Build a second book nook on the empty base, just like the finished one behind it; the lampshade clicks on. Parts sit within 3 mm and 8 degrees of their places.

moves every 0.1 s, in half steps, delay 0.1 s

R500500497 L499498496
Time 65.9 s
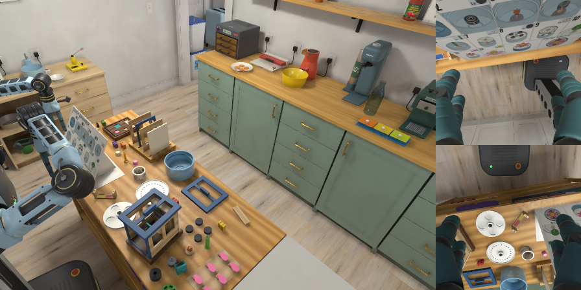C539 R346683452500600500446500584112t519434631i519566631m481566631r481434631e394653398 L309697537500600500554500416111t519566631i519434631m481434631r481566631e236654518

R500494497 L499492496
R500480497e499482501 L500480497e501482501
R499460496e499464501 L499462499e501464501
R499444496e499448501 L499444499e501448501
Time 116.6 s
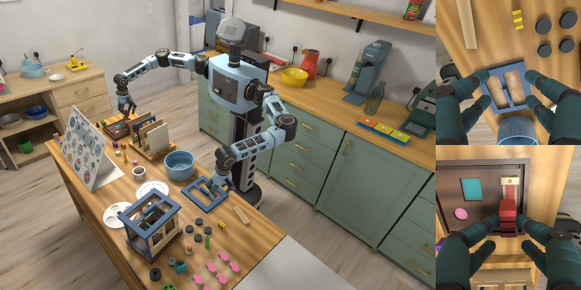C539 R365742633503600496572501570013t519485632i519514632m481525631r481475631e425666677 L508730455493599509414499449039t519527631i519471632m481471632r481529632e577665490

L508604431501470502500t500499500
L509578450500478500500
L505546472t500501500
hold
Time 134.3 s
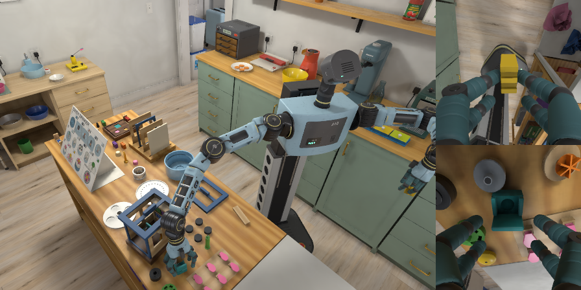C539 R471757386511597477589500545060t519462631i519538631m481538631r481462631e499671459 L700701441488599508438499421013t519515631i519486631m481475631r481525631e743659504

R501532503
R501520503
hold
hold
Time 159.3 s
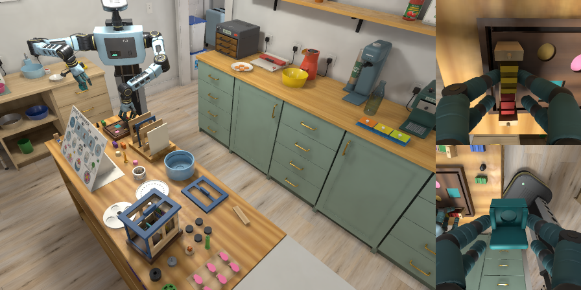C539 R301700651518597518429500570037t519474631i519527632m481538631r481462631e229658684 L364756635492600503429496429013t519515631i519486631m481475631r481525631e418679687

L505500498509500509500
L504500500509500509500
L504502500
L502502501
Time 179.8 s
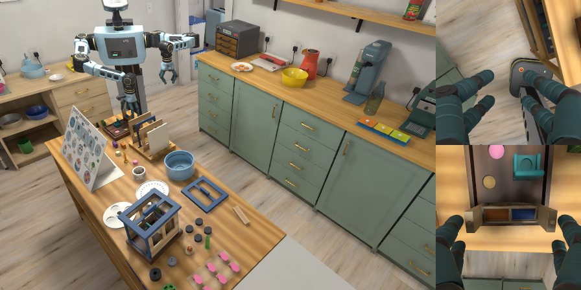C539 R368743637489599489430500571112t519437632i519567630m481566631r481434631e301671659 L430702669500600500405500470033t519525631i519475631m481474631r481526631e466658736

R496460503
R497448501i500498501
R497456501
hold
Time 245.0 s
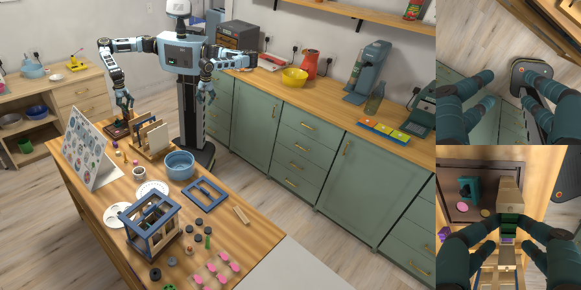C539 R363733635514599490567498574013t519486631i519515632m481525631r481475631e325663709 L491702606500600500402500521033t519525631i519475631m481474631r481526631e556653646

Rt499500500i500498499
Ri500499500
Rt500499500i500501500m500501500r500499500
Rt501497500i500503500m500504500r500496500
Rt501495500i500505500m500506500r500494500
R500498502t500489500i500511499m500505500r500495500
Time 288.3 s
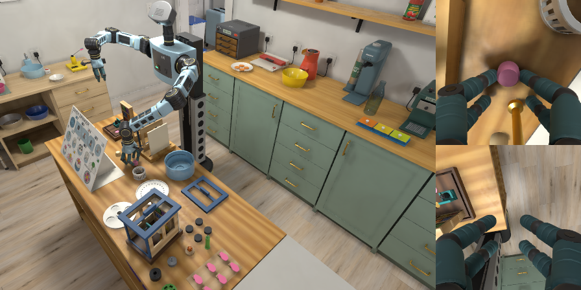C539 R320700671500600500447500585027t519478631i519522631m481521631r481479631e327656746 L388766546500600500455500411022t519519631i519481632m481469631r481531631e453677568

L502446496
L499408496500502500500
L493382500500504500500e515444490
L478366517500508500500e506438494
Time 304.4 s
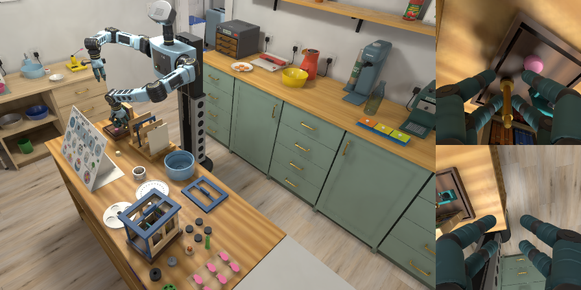C539 R319701671500600500447500585027t519478631i519522631m481521631r481479631e327656746 L359751613502599515404498526030t519523631i519477631m481487632r481510632e427674580

hold
L502502499
hold
L501500497
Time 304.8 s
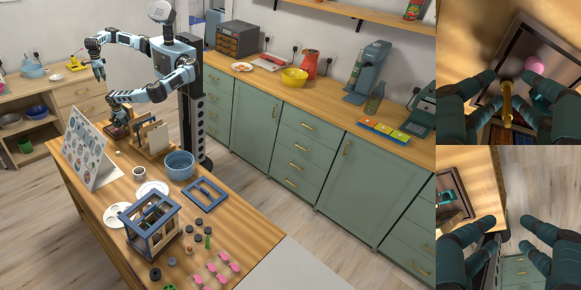C539 R319701671500600500447500585027t519478631i519522631m481521631r481479631e327656746 L359752613502599515404498526030t519523631i519477631m481487632r481510632e427675580

L502500496498498501500
L503500498495498503500
L506500501491500504500
L504498507486500505500
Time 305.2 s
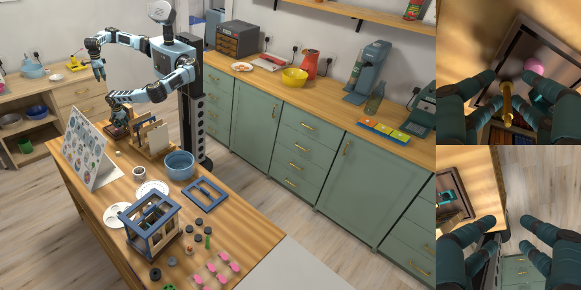C539 R319701671500600500447500585027t519478631i519522631m481521631r481479631e327656746 L359753612502599514403498526030t519523631i519477631m481487632r481510632e427675580

L505498511482500505500
L505498511482500505500e486478507
L505500511483500504500e488486508
L504502507e490490507
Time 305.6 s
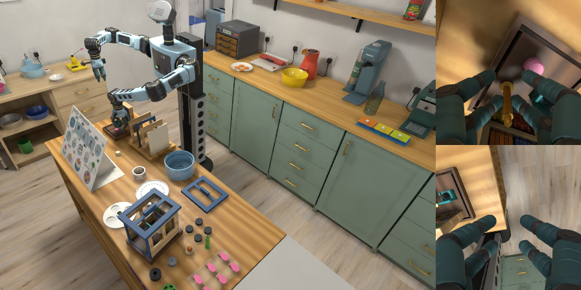C539 R319701671500600500447500585027t519478631i519522631m481521631r481479631e327656746 L360753613499600505403498526030t519523631i519477631m481487632r481510632e426672581

L504504502494500502500
hold
hold
hold
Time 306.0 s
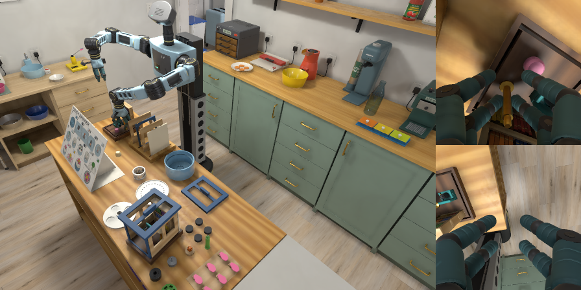C539 R319701671500600500447500585027t519478631i519522631m481521631r481479631e327657746 L360753614498600500403498526030t519523631i519477631m481487632r481510632e425671581

Lm500501500r500500499
Lm500500501r500501500
Lt500502500i500498500m500498500r500502500
Lt500504500i500496500m500497499r500503500
L503498501t500501500i500499500m500497499
L503496501t500498500
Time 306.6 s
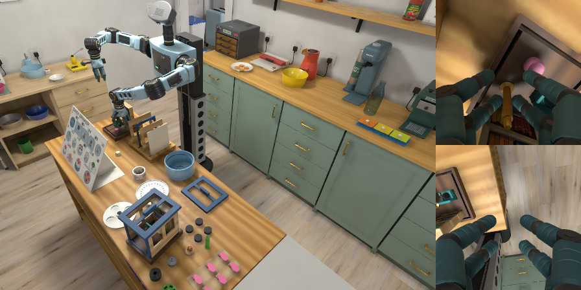C539 R319701671500600500447500585027t519478631i519522631m481521631r481479631e327657746 L360753614498600500403498526035t519526631i519475631m481484631r481513632e425671581

L503490501i500502500m500492500r500511500
L503480501m500493500r500510499
L503458501m500495500r500508499
L503436501
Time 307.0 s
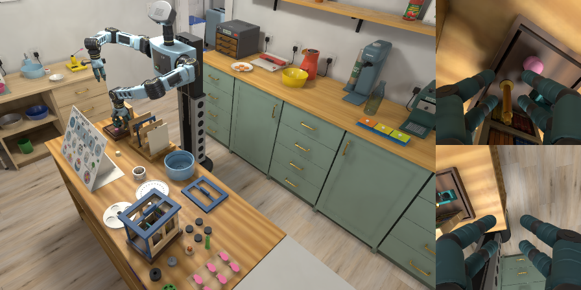C539 R319701671500600500447500585027t519478631i519522631m481521631r481479631e327657746 L360751614498600500404498526030t519523631i519476631m481477631r481522631e425669581

L503426501r500501500
L503430501
L503450501
hold
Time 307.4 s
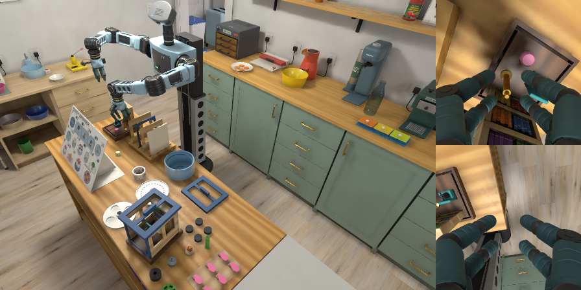C539 R319701671500600500447500585027t519478631i519522631m481521631r481479631e327657746 L360740614497600500404497526030t519523631i519477631m481477631r481523631e427665580

hold
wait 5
L503500498
hold
hold
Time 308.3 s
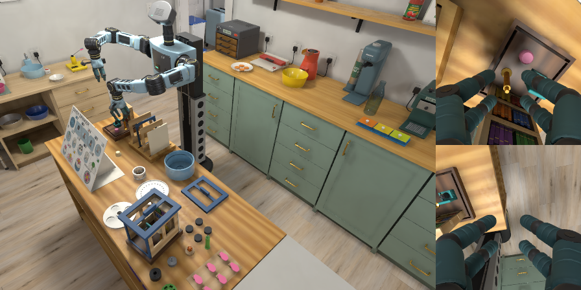C539 R319701671500600500447500585027t519478631i519522631m481521631r481479631e327657746 L360738614498600500403498526030t519523631i519477631m481477631r481523631e427664579

L503500483500484500500t500503500i500497500m500497500r500503500
L505502465500466500500
L506504441502440499500t500503500
L506506423502422499500
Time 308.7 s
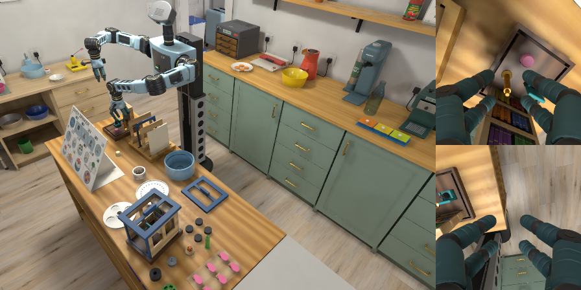C539 R319701671500600500447500585027t519478631i519522631m481521631r481479631e327657746 L360739612498600500402498519034t519525631i519475631m481475631r481525631e428664579

L507508411502408499500
L505512405502402499500
L504516403502400499500
L503518408500402500500
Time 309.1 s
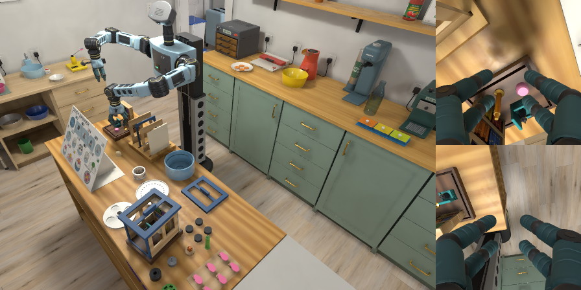C539 R319701671500600500447500585027t519478631i519522631m481521631r481479631e327657746 L360740598498600500404499471036t519526631i519474631m481474631r481526631e432665576

L503520418500410500500
L502520431500420500500
L505522439500426500500
L507524442500426500500
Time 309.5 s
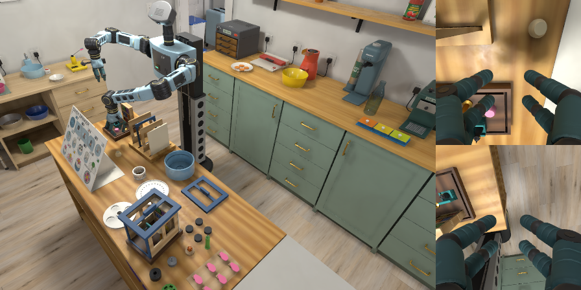C539 R319701671500600500447500585027t519478631i519522631m481521631r481479631e327657746 L360744583499600501436500423036t519526631i519474631m481474631r481526631e435668574

L510524447500432500500
L510520454500438500500
L512520461499444498500e498508501
L511520463499442498500e497506502
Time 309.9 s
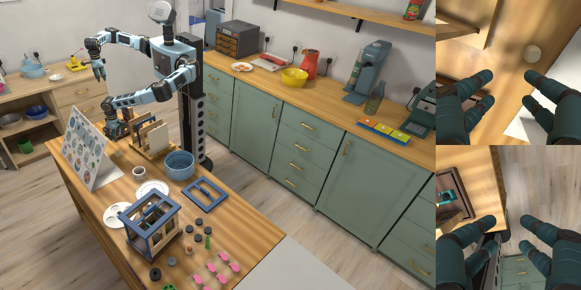C539 R319701671500600500447500585027t519478631i519522631m481521631r481479631e327657746 L361747575499600501467500406036t519526631i519474631m481474631r481526631e435670574

L511522459499432498500e498508504
L508522458500420500500
L508524458500412500500
L506522462500410500500
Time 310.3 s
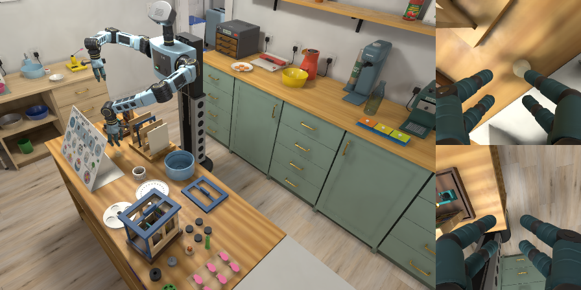C539 R319700671500600500447500585027t519478631i519522631m481521631r481479631e327657746 L363751568500600500504500400036t519526631i519474631m481474631r481526631e435671574

L505518472500422500500
L504512481500440500500
L504506488498464501500
hold
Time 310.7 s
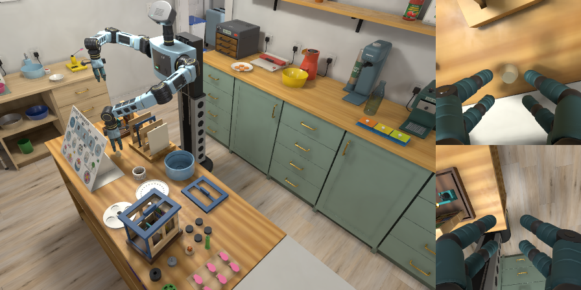C539 R319701671500600500447500585027t519478631i519522631m481521631r481479631e327657746 L363755563500600501548500412036t519526631i519474631m481474631r481526631e435673575

hold
hold
hold
L502518503
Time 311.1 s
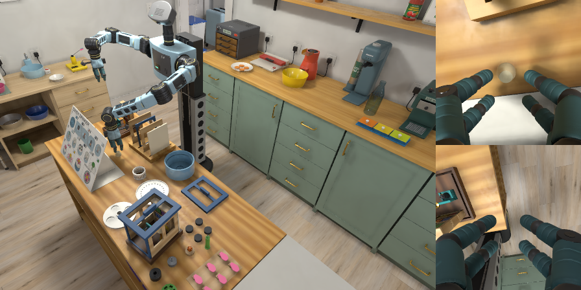C539 R319700671500600500447500585027t519478631i519522631m481521631r481479631e327657746 L363755562500600500555500416036t519526631i519474631m481474631r481526631e435673575

L501538504502500499500
L502552506
L501552504
L502546503
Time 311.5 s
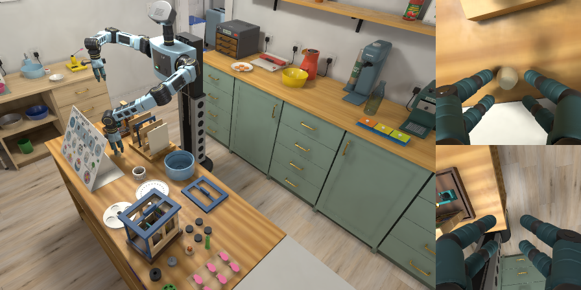C539 R319701671500600500447500585027t519478631i519522631m481521631r481479631e327657746 L363761562500600501555500416036t519526631i519474631m481474631r481526631e433676576

L501536502
L503522501
L503510501
hold
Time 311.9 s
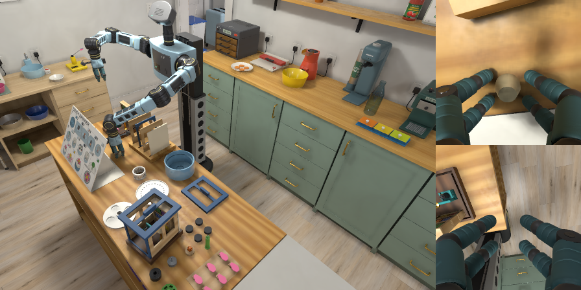C539 R319701671500600500447500585027t519478631i519522631m481521631r481479631e327657746 L363767563500600501555500416036t519526631i519474631m481474631r481526631e431680579

hold
hold
Lt500487501i500507501m500508501r500493501
hold
Lt500486500i500508501m500508501r500493501
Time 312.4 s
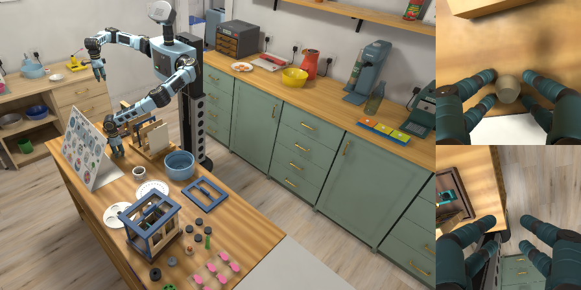C539 R319701671500600500447500585027t519478631i519522631m481521631r481479631e327657746 L363767563500600501555500416028t519521632i519476632m481477632r481524632e431680579

Lt500492499i500509499m500510499r500491500
Li500509499r500491499
Lm500507499r500491499
Lt500497499m500509497
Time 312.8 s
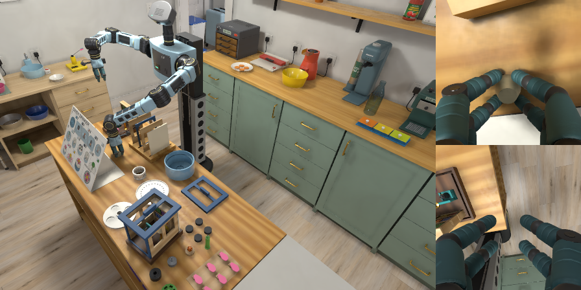C539 R319701671500600500447500585027t519478631i519522631m481521631r481479631e327657746 L363767563500600501555500416008t519511632i519486632m481486632r481514632e431680579

Lt500496498i500505499m500511496r500492498
Lt500495498i500507498m500513495r500489497
Lt500494498i500508498m500514495r500488496
Lt499494498i500510497m500514494r500487495
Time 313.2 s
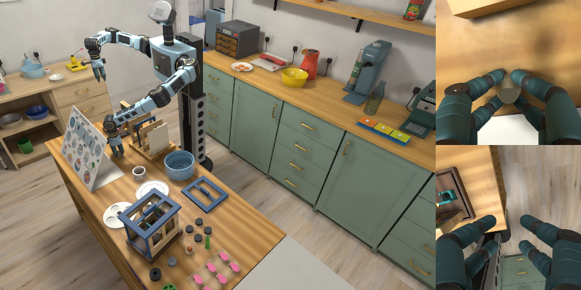C539 R319701671500600500447500585027t519478631i519522631m481521631r481479631e327657746 L363767563500600501555500416006t519510631i519487632m481488632r481512632e431680579

Lt499493498i500511496r500486494
hold
hold
L504474502500510500500
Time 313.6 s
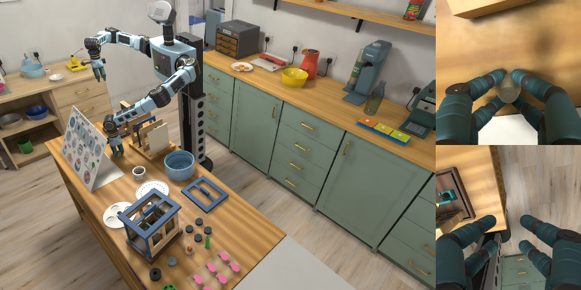C539 R319701671500600500447500585027t519478631i519522631m481521631r481479631e327657746 L363767563500600501555500416006t519510632i519488632m481489631r481511632e431680579

L504448502498522501500
L503412508498544501500
L500392514498562501500
L497388528498578501500
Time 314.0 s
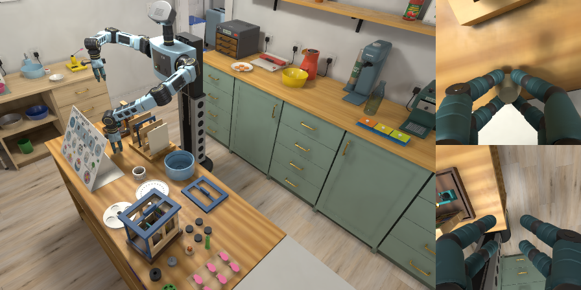C539 R319701671500600500447500585027t519478631i519522631m481521631r481479631e327657746 L363758563500600500541500409006t519510632i519488632m481489631r481511632e433676576

L495400542500588500500
L494424555500596500500
L492446563499598498500
L491464569497598499500
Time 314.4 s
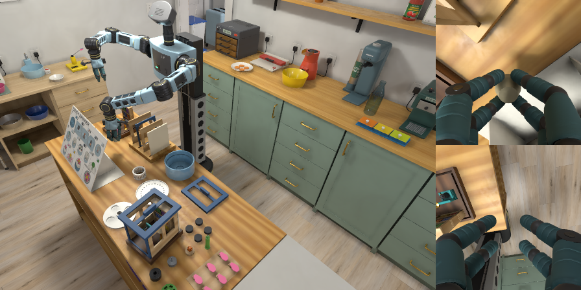C539 R320701671500600500447500585027t519478631i519522631m481521631r481479631e327657746 L362743570499600499492499400006t519510632i519488632m481489631r481511632e437668573

L492474573497598499500e487480506
L493482575498598501500
L494486577498598501500
L495488578497596499500
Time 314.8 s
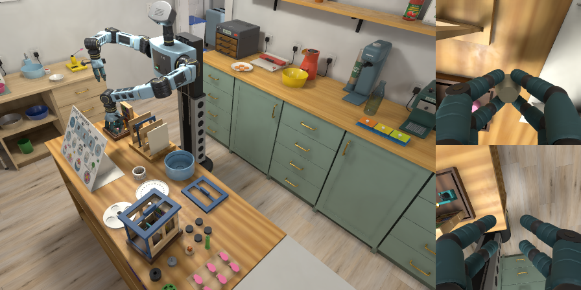C539 R319701671500600500447500585027t519478631i519522631m481521631r481479631e327657746 L360739582498600498440497420006t519510632i519488632m481489631r481511632e435664574

L499490580497596499500
L502492581497596499500
L504492582497598499500
L505492579497598499500
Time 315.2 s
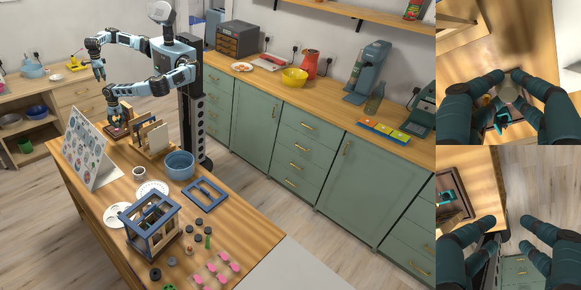C539 R319701671500600500447500585027t519478631i519522631m481521631r481479631e327657746 L359737595497600497407496464006t519510632i519488632m481489631r481511632e433663575

L507492578496598501500
L507496575496596501500
L508500572494596499500
L509506564496594498500
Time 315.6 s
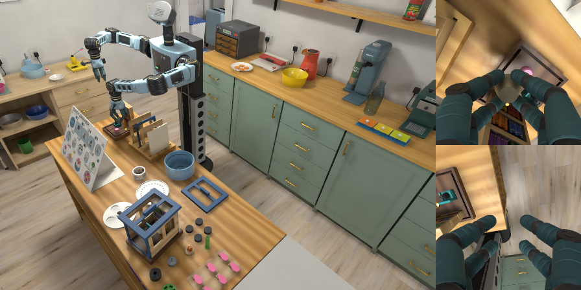C539 R319701671500600500447500585027t519478631i519522631m481521631r481479631e327657746 L360736608496600496402496520006t519510632i519488632m481489631r481511632e430662577

L510510558496588498500e480498516
L511512545496574498500
L510510532497556499500
L508506519497534499500
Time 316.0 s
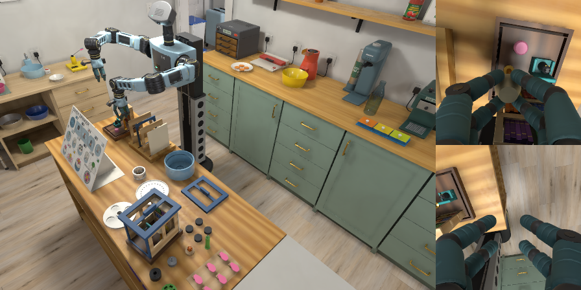C539 R319701671500600500447500585027t519478631i519522631m481521631r481479631e327657746 L361738617495600496423499563006t519510632i519488632m481489631r481511632e426662580

L506502508500516500500
hold
hold
hold
L503504498502500503500
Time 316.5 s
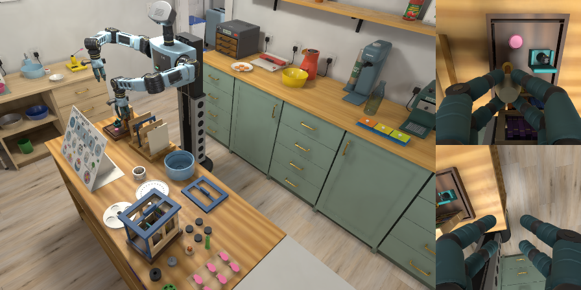C539 R319701671500600500447500585027t519478631i519522631m481521631r481479631e327657746 L361738619495600496430499571006t519510632i519488632m481489631r481511632e426662580

L503508498
L503510498502500503500
L503508498
L502508499
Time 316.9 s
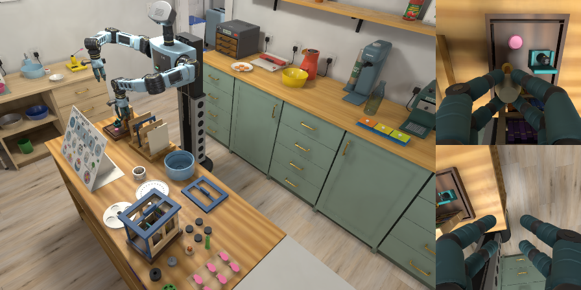C539 R319701671500600500447500585027t519478631i519522631m481521631r481479631e327657746 L361740619494600497430498571006t519510632i519488632m481489631r481511632e426663580

L503506501
L503506501
L503506501
L503506501
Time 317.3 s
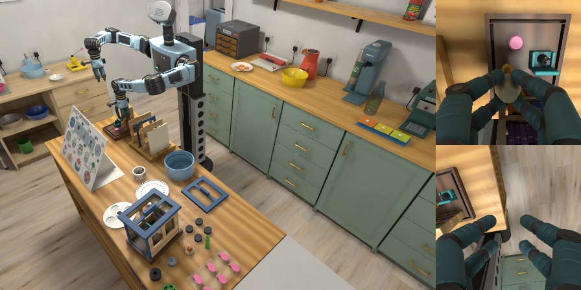C539 R319701671500600500447500585027t519478631i519522631m481521631r481479631e327657746 L361741618494600497430497571006t519510632i519488632m481489631r481511632e426664580

L503506501
L503504501
hold
hold
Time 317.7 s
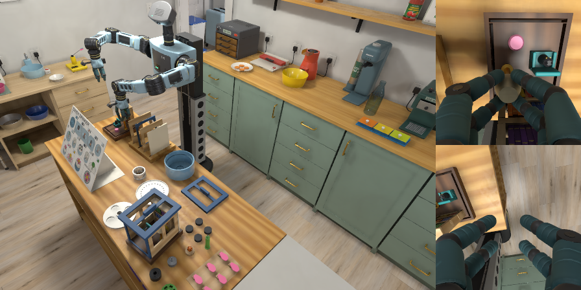C539 R319701671500600500447500585027t519478631i519522631m481521631r481479631e327657746 L361742619494600497430497571006t519510632i519488632m481489631r481511632e426664580

hold
L502500499
L502502499
L503504501
L503504501
L503504501
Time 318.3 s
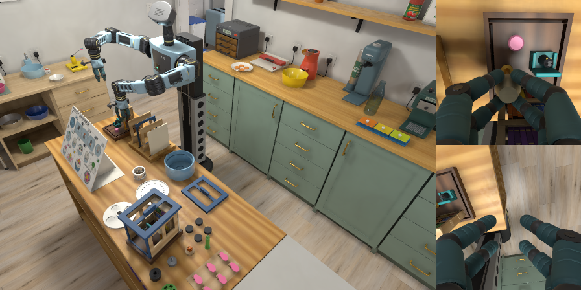C539 R319701671500600500447500585027t519478631i519522631m481521631r481479631e327657746 L361743619493600497430497571006t519510632i519488632m481489631r481511632e426664580

hold
L504504499
L504504499
hold
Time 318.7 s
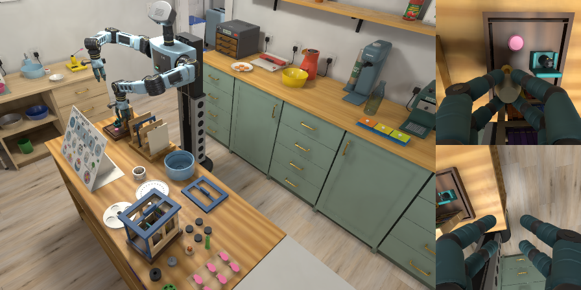C539 R319700671500600500447500585027t519478631i519522631m481521631r481479631e327657746 L361743619493600497430497571006t519510632i519488632m481489631r481511632e426665580

L502506499
L502506499
L503498501
Lt499499499i500502499r500497499
L502498499i500503498r500495498
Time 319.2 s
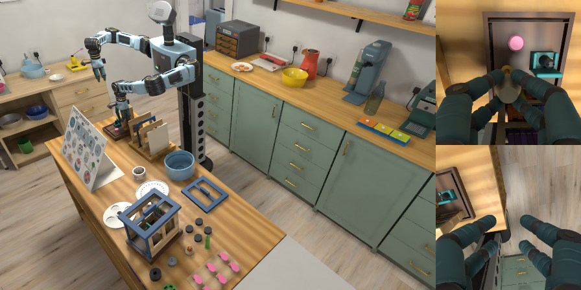C539 R320701671500600500447500585027t519478631i519522631m481521631r481479631e327657746 L361744619493600497430497571006t519510632i519488632m481489631r481511632e426665580

Lt498498498i500504497m500510496r500493497
Lt498495497i500505497r500490496
Lt497493497i500506497r500488495
Lt498491496i500507497r500486494
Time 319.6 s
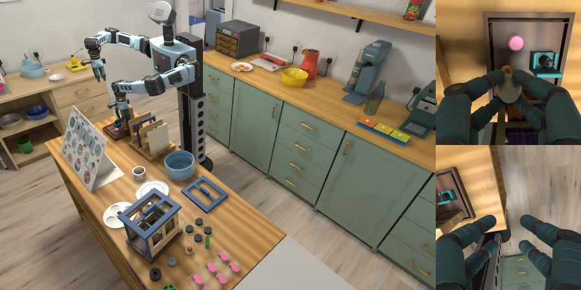C539 R319701671500600500447500585027t519478631i519522631m481521631r481479631e327657746 L361744619494600497430497571008t519512631i519488631m481490631r481512632e426665580

hold
L503496498
L504496499498500501500
L504494499t501498501i500503500r500498500
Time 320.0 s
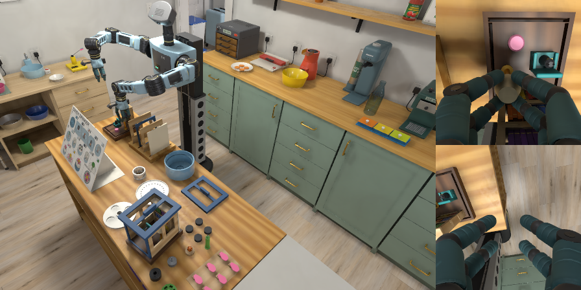C539 R319701671500600500447500585027t519478631i519522631m481521631r481479631e327657746 L361744618494600497430498571007t518511631i519487631m481488631r481511631e426665580

L503494501t502497502i500505501r500497500
Lt502496501i500507500r500495499
Lt501494499i500508499r500492498
Lt499493497i500510497r500489496
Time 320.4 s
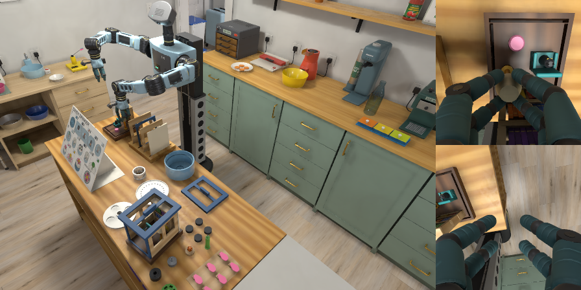C539 R319701671500600500447500585027t519478631i519522631m481521631r481479631e327657746 L361743618493600497430498571007t520511633i519487633m481490631r481513633e426664580

Lt497492495i500509496r500487495
hold
Lt498499498i500501498r500496498
Lt498499498i500500498r500495497
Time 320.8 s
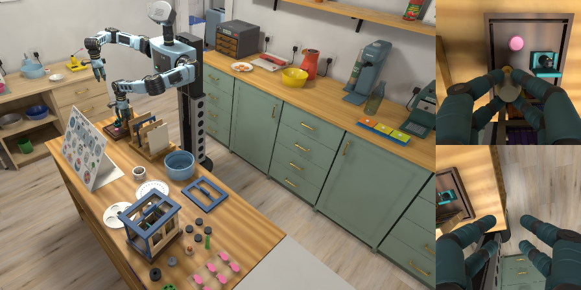C539 R319701671500600500447500585027t519478631i519522631m481521631r481479631e327657746 L361743618493600497430498571006t519510631i519487633m481489631r481512632e426664580

Lt498498498r500494497
Lt498496497i500502497r500492496
Lt498493498i500505497r500489495
Lt498492498i500507497r500487494
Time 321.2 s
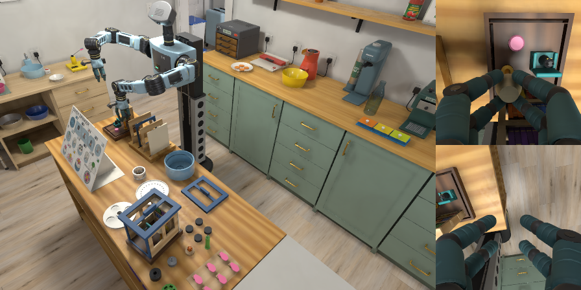C539 R319701671500600500447500585027t519478631i519522631m481521631r481479631e327657746 L361743618493600497430498571009t518512631i519486631m481490631r481512632e426664580

L502500499
L503502501
L504504499t500499500i500503501r500498500
Lt501499500i500506501r500497500
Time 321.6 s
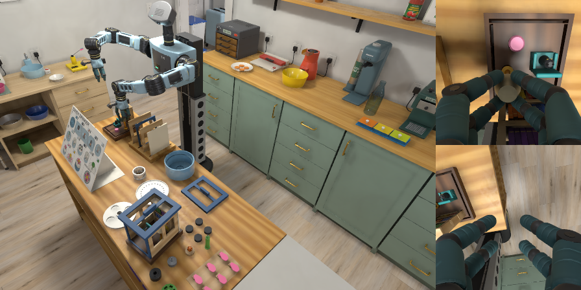C539 R319701671500600500447500585027t519478631i519522631m481521631r481479631e327657746 L361743618493600497430498571007t518510631i519487630m481488631r481511631e426665580

Lt501498500r500496500
L503500501t500495499i500507500r500492499
Lt499493498i500507499r500489497
Lt498491496i500507497r500487495
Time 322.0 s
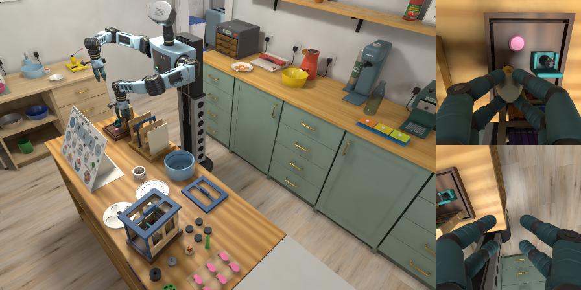C539 R319700671500600500447500585027t519478631i519522631m481521631r481479631e327657746 L361743618493600496430498571007t520512632i519489633m481490631r481513633e426665580

hold
Lt499499499i500501498r500497498
Li500501499m500505498r500499499
Lt500501501i500501501m500501500r500501501
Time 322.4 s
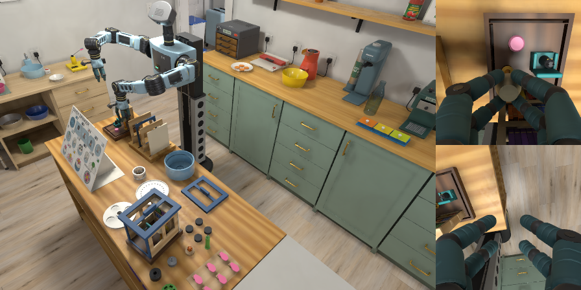C539 R319701671500600500447500585027t519478631i519522631m481521631r481479631e327657746 L361743618493600496430498571007t519511631i519488632m481490631r481513633e426665580

Lt500502500i500498501m500498500r500502500
Lt500504500i500496501m500495500r500504500
Lt500511500i500489499m500488500r500511499
Lt499511499i500490498m500487499r500509498
